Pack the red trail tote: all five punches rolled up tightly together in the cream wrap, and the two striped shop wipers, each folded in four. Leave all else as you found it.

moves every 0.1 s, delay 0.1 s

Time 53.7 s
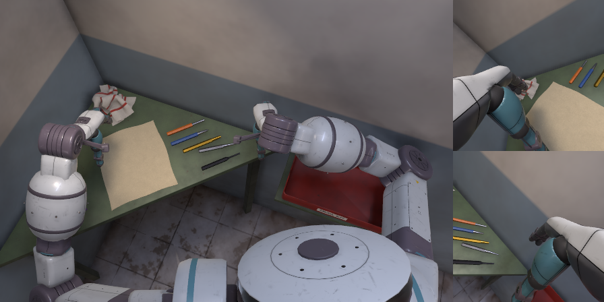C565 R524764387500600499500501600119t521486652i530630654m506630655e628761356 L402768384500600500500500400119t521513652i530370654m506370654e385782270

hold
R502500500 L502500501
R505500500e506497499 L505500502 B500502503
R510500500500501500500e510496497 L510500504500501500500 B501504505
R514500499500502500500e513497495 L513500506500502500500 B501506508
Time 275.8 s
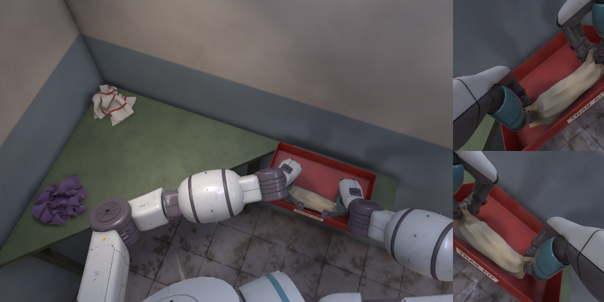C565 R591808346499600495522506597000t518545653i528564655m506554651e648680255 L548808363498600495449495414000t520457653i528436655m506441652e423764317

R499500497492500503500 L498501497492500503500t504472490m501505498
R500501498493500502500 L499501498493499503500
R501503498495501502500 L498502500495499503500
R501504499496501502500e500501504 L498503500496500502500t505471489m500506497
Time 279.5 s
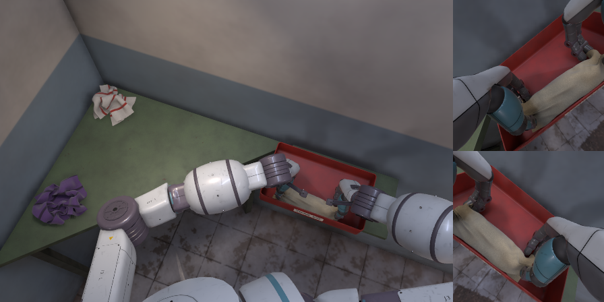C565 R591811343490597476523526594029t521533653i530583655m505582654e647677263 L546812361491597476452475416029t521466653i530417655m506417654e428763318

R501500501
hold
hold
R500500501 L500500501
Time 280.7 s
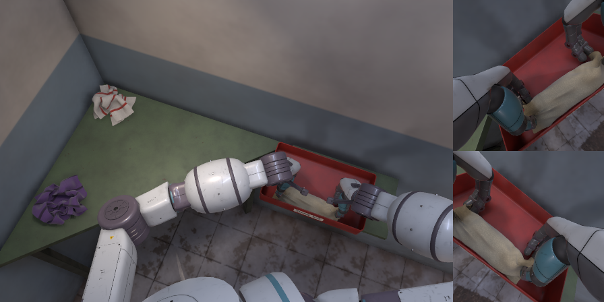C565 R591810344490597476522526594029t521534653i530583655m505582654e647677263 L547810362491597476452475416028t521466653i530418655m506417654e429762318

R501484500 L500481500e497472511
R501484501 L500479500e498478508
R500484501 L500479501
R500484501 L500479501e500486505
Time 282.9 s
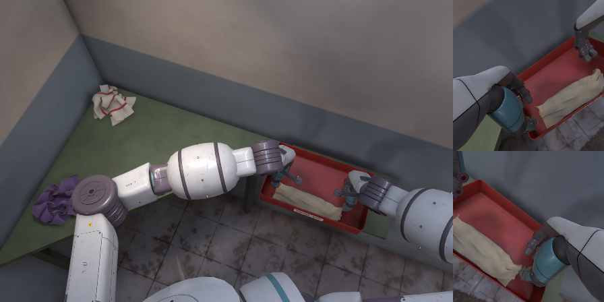C565 R596799346491597478528523593029t521534653i530583655m505582654e645669256 L539789363499598478455480413034t521469653i530415654m505415654e418741325

R519506507503506497500 L460482505503494493500t500502500i500498500m500499500e453488491
R516509506503505498500 L458489506502495497500t500503500i500497500m500497500
R513513505502503498500 L457496507502495500500
R509518503501502499500 L456499508502495502500t500502500i500498500
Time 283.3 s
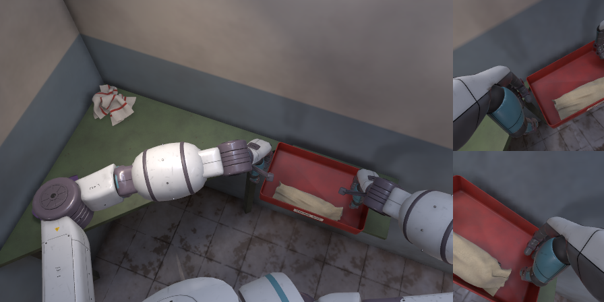C565 R603802349493598483535518592029t521534653i530583655m505582654e645672256 L523782366508598484460488409040t521472653i530412654m505412654e397735321

R506520502 L456499508502495502500t500502500m500499500e467495487
R503517501 L456499507502496502500i500499500m500499500e467493486
R503512500 L456499507502496502500i500499500m500499500e468494485
R505506499 L456499507502495502500t500501500e468496484
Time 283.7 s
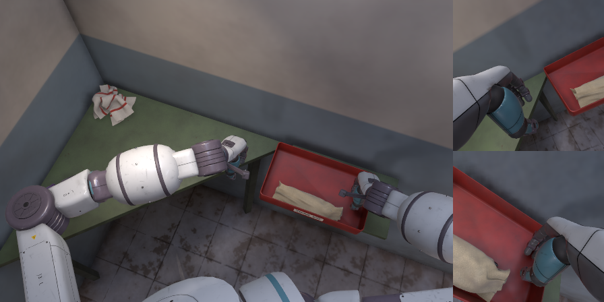C565 R605810350493598484536518592029t521534653i530583655m505582654e647676259 L504782369507599488467491406043t521474653i530410654m505410654e383734315

R506503499 L456498508502495502500t500501500i500499500m500499500e470495484
R507501499 L456498508502495502500
R507500498 L456498508502496502500t500502500i500499500m500498500
R506500498 L456499507503496502500
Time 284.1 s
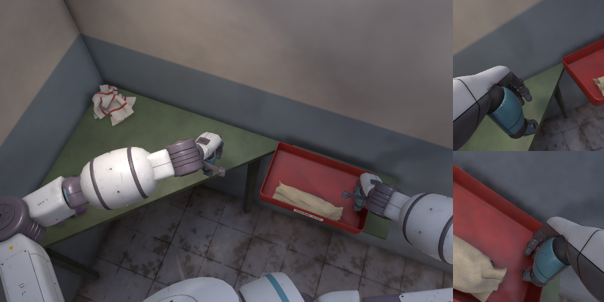C565 R608811350493598484536518592029t521534653i530583655m505582654e647676259 L486781372505599491474493404045t521475653i530409654m505409654e370732308

R506500499 L456499507503495502500i500499500e474494481
R507500500 L456499507502495502500
R509500500 L457498508502495502500i500499500m500499500
R511500499 L457500508502495502500
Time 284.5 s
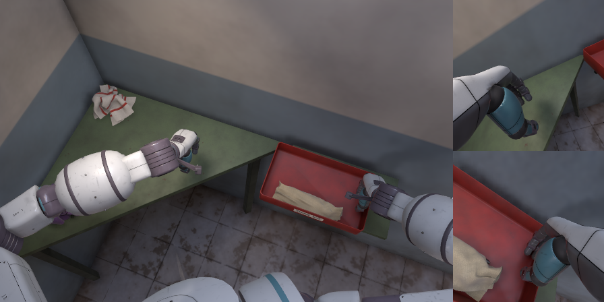C565 R610811349493598484536518592028t521534653i530583655m506582654e647675258 L467780376503600495481496402047t521476653i530408654m505408654e358731300

R513500499 L457499508503495502500t501501500i500499500e477495479
R512500499 L456499508503495502500
R512500500 L456499509502495502500
R512500500 L457503510501495501500t500501500
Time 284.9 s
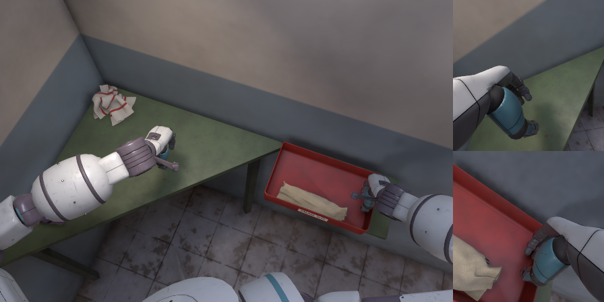C565 R614811349493598484536518592028t521534653i530583655m506581654e646674257 L449780379501600500488500401049t522477653i530407654m505407654e348729291

R512500500 L458506513500494501500
R512500499m500502501 L459507514500494501500e487499484
R513500499 L459506515500494500500e488497485
R513500499 L458505514500494500500e488498485
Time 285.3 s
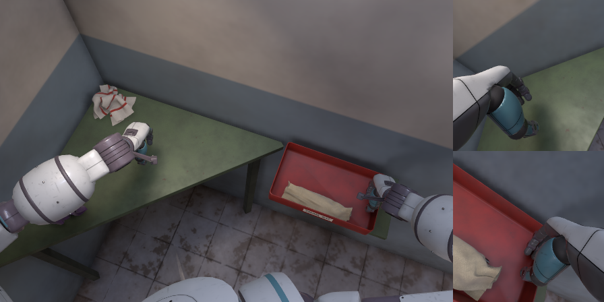C565 R618811349493598484536517592028t521534653i530583655m506582655e646672256 L431782384500600500496500400050t521477653i530407654m505407654e342730283

R512500499 L458507513500493500500e490500487
R512500499m499502500 L458506514501493501500
R512500499 L457505515501493501500
R512500500e500499497 L458506514500494500500
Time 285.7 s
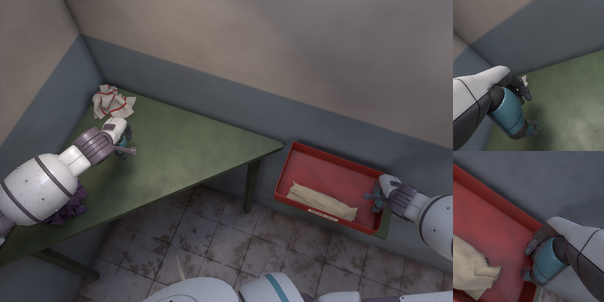C565 R623811349493598484536517592029t521534653i530583655m506582655e645671256 L413785390500600500505500400050t521477653i530407654m505407654e338729277

R512500500 L460506513500494500500
R510500500 L467505511501495500500
R507500499 L476504508501496501500
R504500499 L487502504
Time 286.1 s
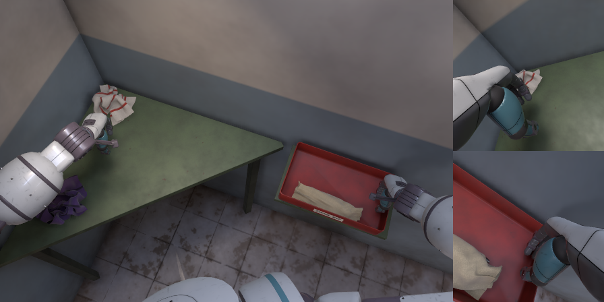C565 R626811349493598484536518592029t521534653i530583655m506583655e645670255 L398787395501600500513500401050t521477653i530407654m505407654e335730273

L496501502
L500500500500500500500
hold
R502500500
Rm499500500
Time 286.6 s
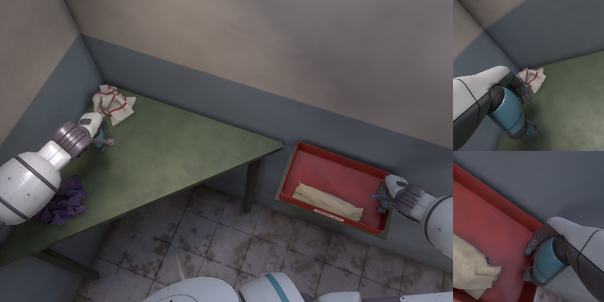C565 R627811348493598484536517592029t521534653i530583655m506583655e645670255 L395787396500600500514500401050t521477653i530407654m505407654e335731272

R501499500t500498500i500502500m499503500
R500497501t500494500i500506500m499507500
R498494502t500491500i500509500m499512500
R494490503t500489500i500510500m500515500
R492487503500500500500t500489500i500510500m500517499
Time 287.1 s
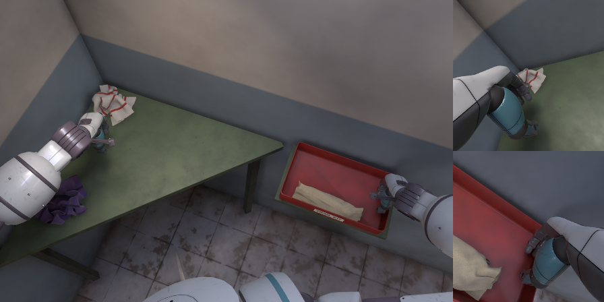C565 R626809349493598484536517592044t521526653i530590655m505592654e645669255 L396787396500600500514500401050t521477653i530407654m505407654e335731273

R492487503500498500500t500489500i500510500m501510500
R495489502501496500500t500489500i500511500m501506500
R497490501502494500500t500489500i500511500m500505500
R498490500502494500500t500489500i500511500m500508500
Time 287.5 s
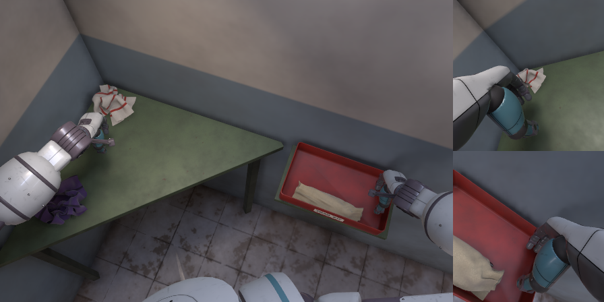C565 R624804350494599485533516593072t521512653i530604655m506606654e643666255 L395788396500600500514500401050t521477653i530407654m505407654e335731273

R498490500501494501500t500489500i500510500m500510500
R498490500501494501500t500489500i500510500m500510500
R498490500502494501500t500491500i500508500m500508500
R497492498502494501500m500505500e496491495
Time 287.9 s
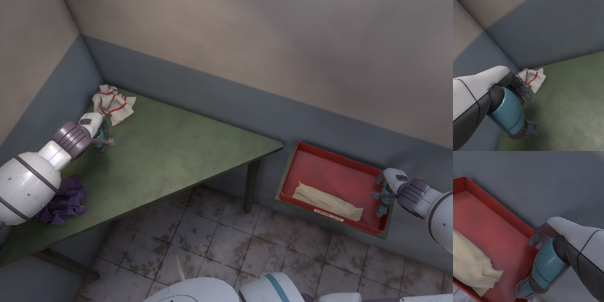C565 R623800350495599486524514596099t521498653i530618655m506618654e641661254 L396787396500600500514500401050t521477653i530407654m505407654e335731273

R497495492501494501500e496492493
R495498488501493500500e497493492
R494498486501493500500e497494490
R494498486501494500500e497493490
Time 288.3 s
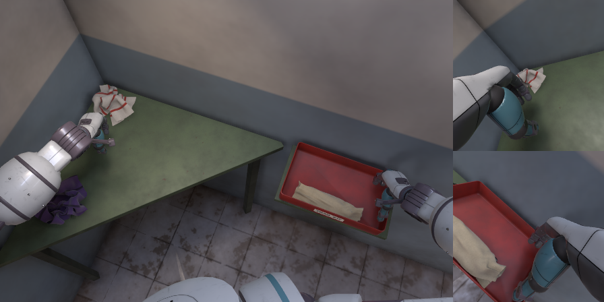C565 R621798347496599488515512598106t521495653i530621655m506621654e640658251 L396787396500600500514500401050t521477653i530407654m505407654e335731273

R494499485501494501500e496493491
R495499485501494501500e496493491
R495498486502494501500e495493491
R494498486501494501500e495493492
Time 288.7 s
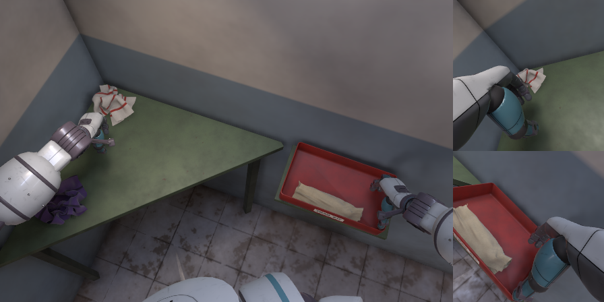C565 R619797341496599490506511599106t521495653i530621655m506621654e638656246 L396787396500600500514500401050t521477653i530407654m505407654e335731272

R494499486501493500500e496493493
R495499487501494500500
R495499489501495501500
R496500492501497501500
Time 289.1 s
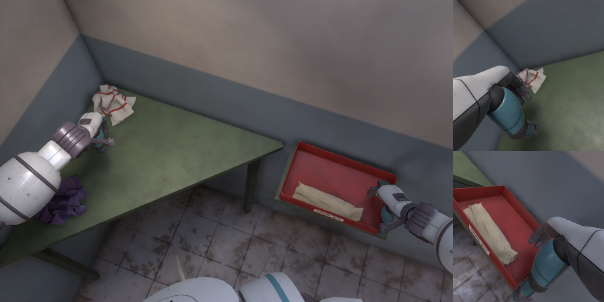C565 R617797335497600492497508600106t521495653i530621655m506621654e637653242 L395787396500600500514500401050t521477653i530407654m505407654e335731272

R499504496500498500500
R500509498
R500515500
R500519500
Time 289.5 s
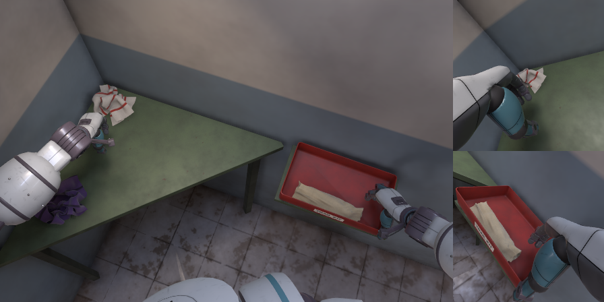C565 R616799334497600492495508600106t521495653i530621655m506621654e637654241 L395787396500600500514500401050t521477653i530407654m505407654e335731272

R500521500
R500520499
R499520499
R499519499
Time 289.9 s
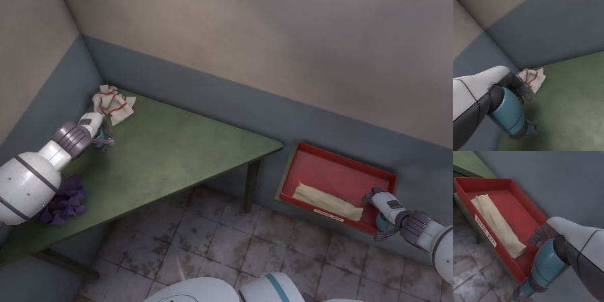C565 R616807334497600492494508600106t521495653i530621655m506621654e642664239 L396787396500600500514500401050t521477653i530407654m505407654e335731272

R499516500
R499511500
R497505497
R494501494
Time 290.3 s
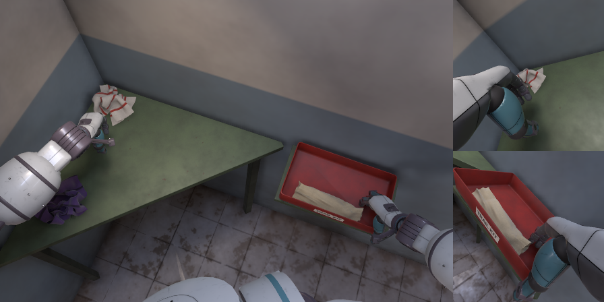C565 R616813333497600492495508600106t521495653i530621655m506621654e645672238 L396787396500600500514500401050t521477653i530407654m505407654e335731272

R493500492
R494500493
R495500497
R496500500
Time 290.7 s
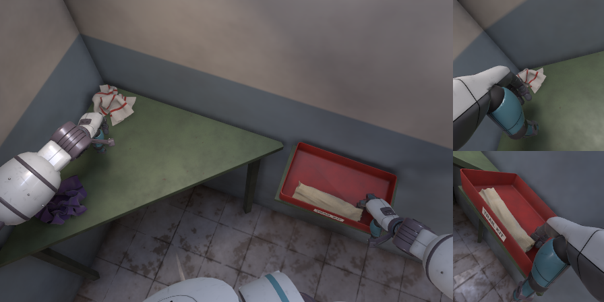C565 R613813331497600492494508600106t521495653i530621655m506621654e646674235 L395787396500600500514500401050t521477653i530407654m505407654e335731272

R495501502
R493500503
R492500503
R493500502
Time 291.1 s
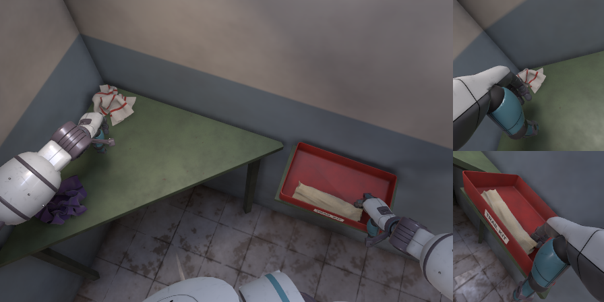C565 R611813331497600492494508600106t521495653i530621655m506621654e646675235 L396787396500600500514500401050t521477653i530407654m505407654e335731273

R495500501
R496500501
Ri500501499
hold
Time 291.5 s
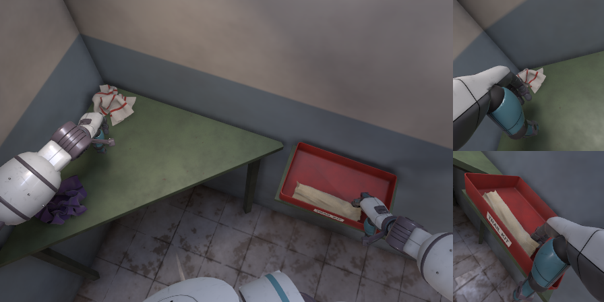C565 R609813332497600492495508600106t521495653i530621655m506621654e646677235 L396787396500600500514500401050t521477653i530407654m505407654e335731273

hold
hold
R500499506500503500500
R500498511500505500500t500501500i500499500m500499500
R496497516500507500500
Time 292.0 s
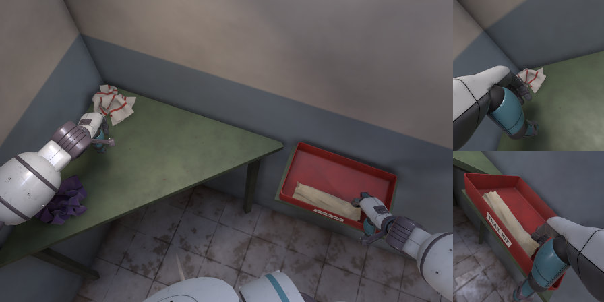C565 R609813333497600492497508600106t521495653i530621654m506621654e647678236 L396787396500600500514500401050t521477653i530407654m505407654e335731272

R491498518500509499500t500501500i500498501
R482498518500510499500t500501500m500499500
R476500514500510499500t500501500
R472500512501510499500t500503500i500497500m500499500
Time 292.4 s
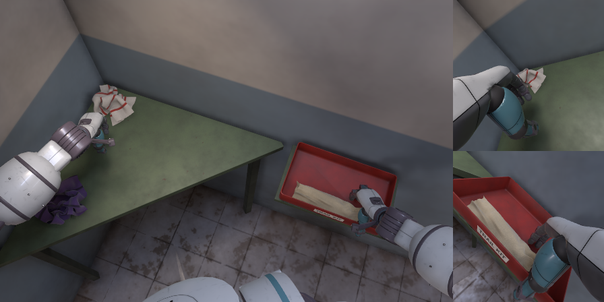C565 R605812340496600492508509599104t521496653i530620655m506620654e649685238 L396787396500600500514500401050t521477653i530407654m505407654e335731273

R472500512501510498500t500501500i500500499m500499500
R472501512501510498500t500502500i501500500m500498500
R472501512500509499500t500499500i501500500m500499500
R472501512500509499500t500499500i500499500m500499500
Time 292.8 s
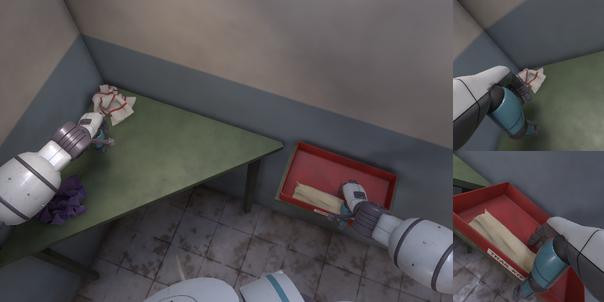C565 R593812344497600493523507597100t521498653i530619654m506619654e652696245 L396787396500600500514500401050t521477653i530407654m505407654e335731273

R473501512500509499500t500499500e502521533
R477501510500508499500
R483501507500506499500t500501500
R492500503
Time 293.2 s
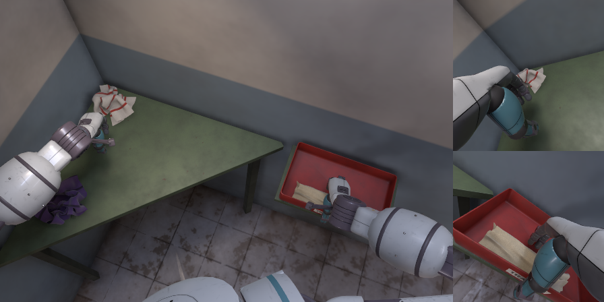C565 R582813349497600493535507593100t521497653i530618654m506618654e652704257 L396788396500600500514500401050t521477653i530407654m505407654e335731273

R497500501
hold
Rt500501500i500498500m500498500
Rm500499500
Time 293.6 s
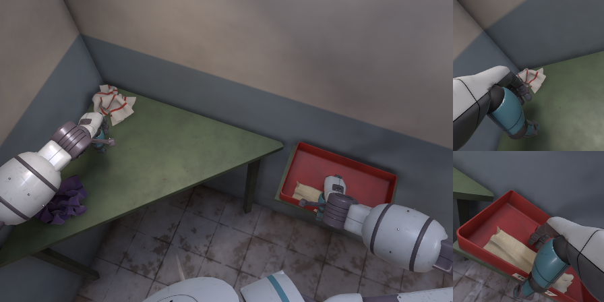C565 R580813350498600493537507592098t521499653i530616654m506617654e652705261 L396787396500600500514500401050t521477653i530407654m505407654e335731273

R500501500t500505501i500496501m500498501
Rt500502500i500499500m500498500
Rt500503500i500497500
Rt500498500i500500499
Rt500501500i500499500m500498500
R500501500t500502500i500498500
Rt500499499i500499500
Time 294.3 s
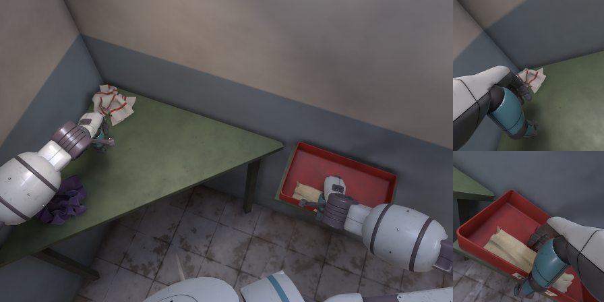C565 R580813350498600493537507593093t521501654i530613654m506615654e652705261 L396787396500600500514500401050t521477653i530407654m505407654e335731273

Rt500500499
Rt500502500i500497500m500498500
Rt500502500i500498500
Rt500504500i500497500m500496500
R500501500t500503500i500498500m500499500
Rt500507500i500495500m500498500
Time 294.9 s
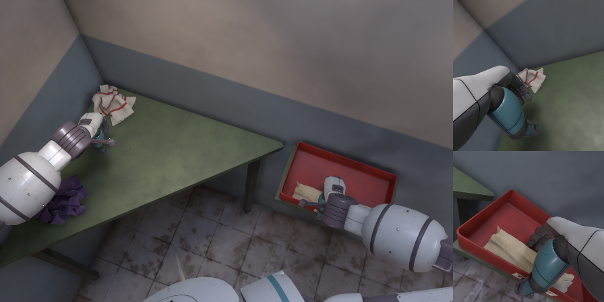C565 R580813350498600493537507593085t522505653i530610654m506611654e652705261 L396787396500600500514500401050t521477653i530407654m505407654e335731273

Rt500501500i500499500m500499500
Rt500504500i500497500m500497500
R500500499t500501500i500499500m500499500
R500500498t500503500i500498500m500496500
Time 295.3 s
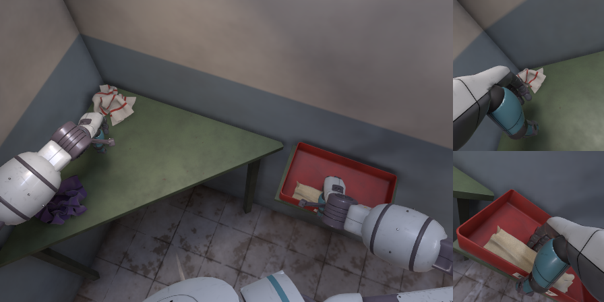C565 R580814350498600493537507593077t522509653i530606654m506608654e652705262 L396787396500600500514500401050t521477653i530407654m505407654e335731273

R499500498t500503500i500497500m500499500
R499500498t500507500i500495500m500498500
R499501498t500501500i500498500
R499501497i500497500m500495500
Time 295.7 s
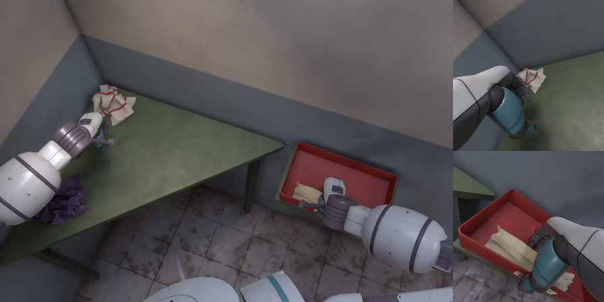C565 R580814349498600494537507593071t522513653i530603654m506606654e652705261 L396787396500600500514500401050t521477653i530407654m505407654e335731273

Ri500497500m500495500
R499500497i500495500m500495500
Rt500501500i500499500m500499500
R499500497t500505500i500497500m500499500
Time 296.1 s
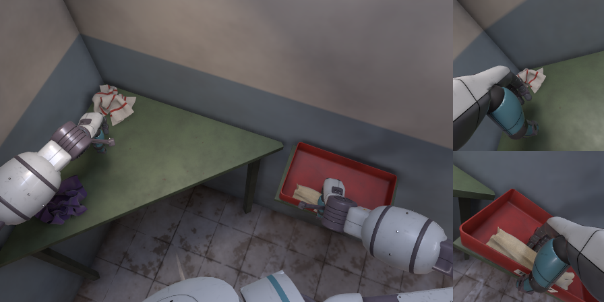C565 R580814348498600494537507593069t522513653i530601654m506602655e652705261 L396787396500600500514500401050t521477653i530407654m505407654e335731273

Rt500501500i500498500m500498500
R499501498t500503500i500495500m500495500
Rt500504500i500496500m500495500
Rt500503500i500498500m500499500
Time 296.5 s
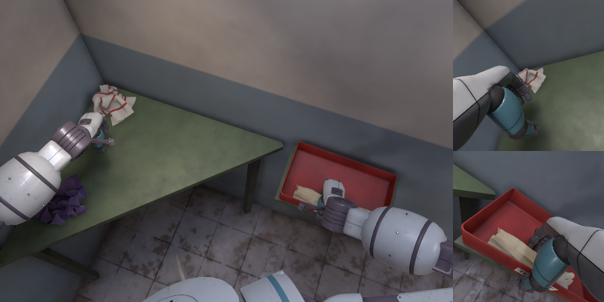C565 R579814348498600494537507593064t522516653i530599654m506600655e652705261 L396787396500600500514500401050t521477653i530407654m505407654e335731273

Rt500508500i500495500m500498500
Rt500501500i500498500m500497500
Rt500502500i500497500
Rt500507499i500494499m500496499
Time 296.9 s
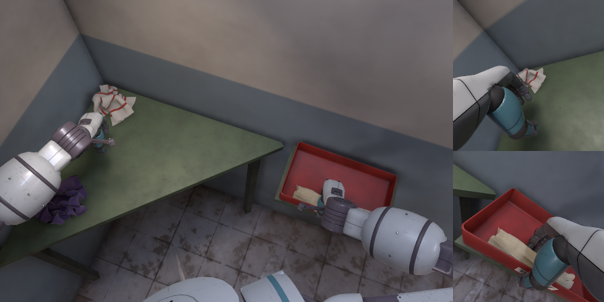C565 R579814348498600494537507593058t522520653i530598655m506599655e652705261 L396787396500600500514500401050t521477653i530407654m505407654e335731273

Rt500499500i500498500m500498499
R500500499m500498499
Rm500498500
hold
Ri500498500
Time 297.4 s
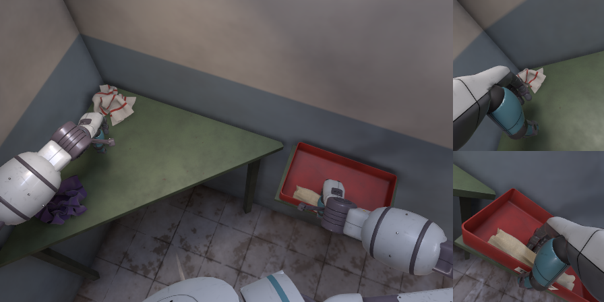C565 R579814347498600494537507593058t522519653i530597655m506597654e652705261 L396787396500600500514500401050t521477653i530407654m505407654e335731273

hold
Rt500497500i500502500m499501500
R500500500t500493500i500506500m499506500
R500500501t500492500i500510500m500510500
Rt500494500i500507500
R501499502i500503500m500503500
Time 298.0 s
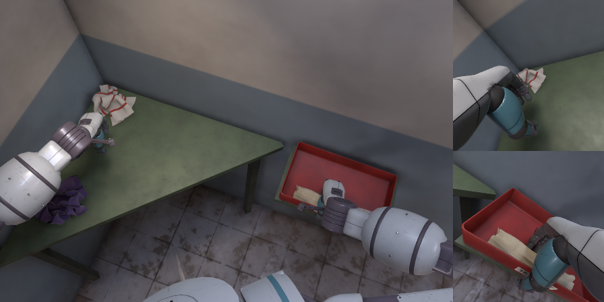C565 R579814348498600493537507593072t521512653i530605655m505605654e652705261 L396787396500600500514500401050t521477653i530407654m505407654e335731272

hold
R500499501i500499500m500499500
R500499501
R500496501
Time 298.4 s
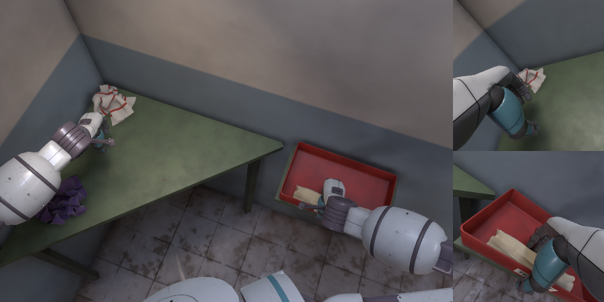C565 R580813348498600493537507593075t521510653i530606655m505606654e652705261 L396787396500600500514500401050t521477653i530407654m505407654e335731273

R501490501
R500482500
R500472500e501497483
R500467502e502497481
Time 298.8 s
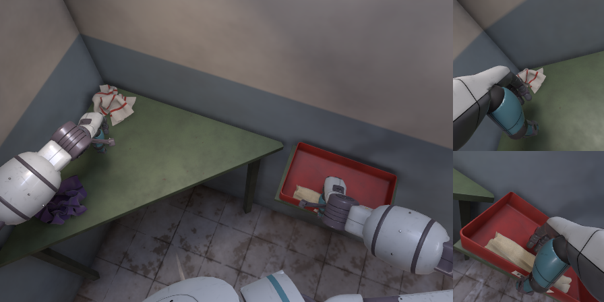C565 R580809348498600493537507593075t521510653i530606655m506606654e652704259 L396787396500600500514500401050t521477653i530407654m505407654e335731273

R501467506499499501500e500497486
R502472513498499501500e500498496
R503478524496498502500e500502508
R503482531494497503500t500503500i500497500m500497500
